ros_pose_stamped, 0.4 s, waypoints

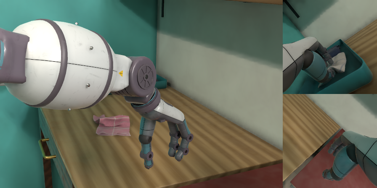R 579 -438 139, -1 0 -100, 94 35 -1, 62, tips 21 17 154, 30 99 155, 6 99 154. L 696 585 44, 50 9 -86, -86 -5 -51, 18, tips 21 -38 153, 30 -76 154, 6 -76 154. Base. Camera 288 -1158 543, 30 91 -30, 95 -31 1
right_pose: {position: {x: 0.5786, y: -0.4384, z: 0.1391}, orientation: {x: -0.571, y: -0.821, z: 0.003, w: 0.001}}
right_gripper: {position: 0.0616}
right_thumb: {thumb_x: 0.0210, thumb_y: 0.0172, thumb_z: 0.1535}
right_index: {index_x: 0.0300, index_y: 0.0991, index_z: 0.1546}
right_middle: {middle_x: 0.0057, middle_y: 0.0994, middle_z: 0.1545}
left_pose: {position: {x: 0.6957, y: 0.5848, z: 0.0438}, orientation: {x: -0.706, y: 0.656, z: -0.159, w: 0.212}}
left_gripper: {position: 0.0177}
left_thumb: {thumb_x: 0.0213, thumb_y: -0.0380, thumb_z: 0.1525}
left_index: {index_x: 0.0298, index_y: -0.0764, index_z: 0.1545}
left_middle: {middle_x: 0.0059, middle_y: -0.0758, middle_z: 0.1536}
base: {forward: 0.0000, left: 0.0000, turn_left: 0.000}

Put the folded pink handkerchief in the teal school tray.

right_pose: {position: {x: 0.5784, y: -0.4383, z: 0.1391}, orientation: {x: -0.571, y: -0.821, z: 0.003, w: 0.001}}
right_gripper: {position: 0.0617}
right_thumb: {thumb_x: 0.0211, thumb_y: 0.0170, thumb_z: 0.1535}
right_index: {index_x: 0.0300, index_y: 0.0993, index_z: 0.1546}
right_middle: {middle_x: 0.0057, middle_y: 0.0994, middle_z: 0.1544}
left_pose: {position: {x: 0.6762, y: 0.5844, z: 0.0464}, orientation: {x: -0.728, y: 0.680, z: -0.030, w: 0.078}}
left_gripper: {position: 0.0250}
left_thumb: {thumb_x: 0.0216, thumb_y: -0.0345, thumb_z: 0.1531}
left_index: {index_x: 0.0298, index_y: -0.0802, index_z: 0.1543}
left_middle: {middle_x: 0.0058, middle_y: -0.0800, middle_z: 0.1539}
base: {forward: -0.0002, left: 0.0000, turn_left: 0.000}
